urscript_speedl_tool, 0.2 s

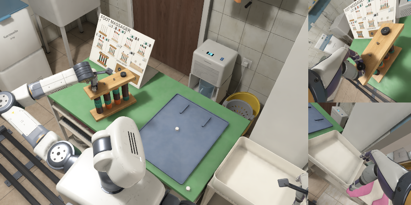R 485 914 371, 0 100 0, 48 0 88, 96, tips 15 -12 123, 21 106 124, 4 106 125, -13 107 122, -28 104 102. L -284 971 926, 0 100 0, 16 0 -99, 23, tips 16 -28 125, 24 -65 126, 6 -66 125, -10 -40 65, -21 -39 58. Base. Camera 1186, 0 76 65, 100 0 0

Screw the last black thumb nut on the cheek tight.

speedl(in_tool([0.000, 0.000, 0.000, 0.00, 0.00, 0.00]), a=5) # right
rq_move(0) # right
set_thumb([0.000, 0.000, 0.000]) # right
set_index([0.000, 0.000, 0.000]) # right
set_middle([0.000, 0.000, 0.000]) # right
set_ring([0.000, 0.000, 0.000]) # right
set_little([0.000, 0.000, 0.000]) # right
speedl(in_tool([0.000, 0.001, 0.001, -0.03, -0.02, 1.78]), a=5) # left
rq_move(235) # left
set_thumb([0.000, 0.000, 0.000]) # left
set_index([0.002, 0.006, -0.006]) # left
set_middle([0.000, 0.011, -0.002]) # left
set_ring([0.000, 0.000, -0.005]) # left
set_little([0.000, 0.000, 0.000]) # left
set_base([0.000, 0.000, 0.00])
